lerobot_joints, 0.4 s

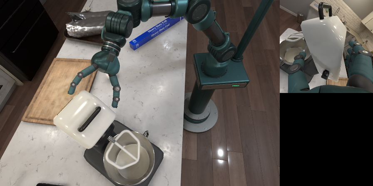R joints 68 31 53 -47 26 59, 509 -615 1338, 85 -36 -38, -12 -84 54, 121, tips 0 -71 144, 35 69 147, 12 69 147, -12 69 147, -35 69 147. Camera 781 -425 1790, -51 -8 -85, 1 99 -10
{"j1.pos": 68.0, "j2.pos": 30.8, "j3.pos": 53.0, "j4.pos": -47.1, "j5.pos": 26.4, "j6.pos": 59.5, "grip.pos": 96, "thumb_x.pos": 0.0, "thumb_y.pos": -70.8, "thumb_z.pos": 144.4, "index_x.pos": 34.5, "index_y.pos": 68.5, "index_z.pos": 146.6, "middle_x.pos": 11.5, "middle_y.pos": 68.5, "middle_z.pos": 146.6, "ring_x.pos": -11.5, "ring_y.pos": 68.5, "ring_z.pos": 146.6, "little_x.pos": -34.5, "little_y.pos": 68.5, "little_z.pos": 146.5}

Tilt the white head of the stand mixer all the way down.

{"j1.pos": 63.6, "j2.pos": 28.5, "j3.pos": 56.5, "j4.pos": -42.1, "j5.pos": 31.5, "j6.pos": 49.2, "grip.pos": 97, "thumb_x.pos": 0.0, "thumb_y.pos": -71.3, "thumb_z.pos": 144.2, "index_x.pos": 34.5, "index_y.pos": 69.4, "index_z.pos": 146.1, "middle_x.pos": 11.5, "middle_y.pos": 69.4, "middle_z.pos": 146.1, "ring_x.pos": -11.5, "ring_y.pos": 69.4, "ring_z.pos": 146.1, "little_x.pos": -34.5, "little_y.pos": 69.4, "little_z.pos": 146.1}
